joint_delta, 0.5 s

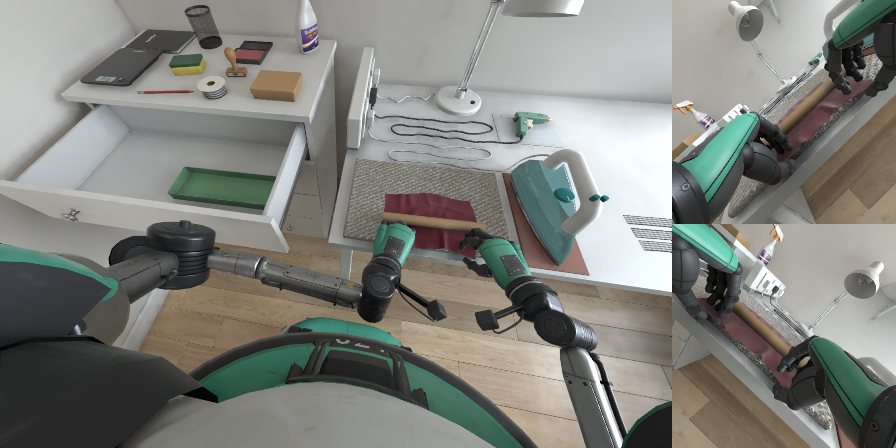R joints -35 17 13 129 50 -28 -34, 374 -252 22, 42 12 -90, 86 25 44, 24, tips 15 31 124, 21 64 125, 4 75 125, -12 59 122, -28 61 109. L joints 45 21 -96 112 -28 -80 86, 377 -91 24, 43 -10 -90, -86 25 -45, 14, tips 15 -32 124, 21 -60 126, 4 -62 126, -13 -56 122, -27 -60 109. Torso joints 240. Base. Camera 126 12 533, 48 10 -87, 17 -99 -2

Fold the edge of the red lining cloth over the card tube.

R490501502508504504499490t500505500i500490500m500500500r500488500l501490500 L508496489504502488503486t500491500i500512499m500512499r500510499l500511500 B500500500
